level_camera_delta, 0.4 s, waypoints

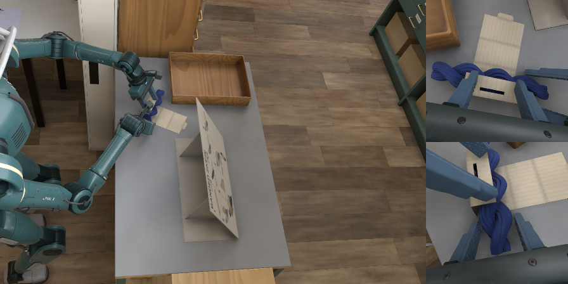R 8 1426 982, 20 77 61, 95 -1 -31, 53. L 28 1384 1047, 45 88 -15, -31 0 -95, 58. Base. Camera 1448, 16 83 54, 98 -19 0

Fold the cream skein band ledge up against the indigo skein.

R500507498498500501491 L477505508502500507500 B500500500
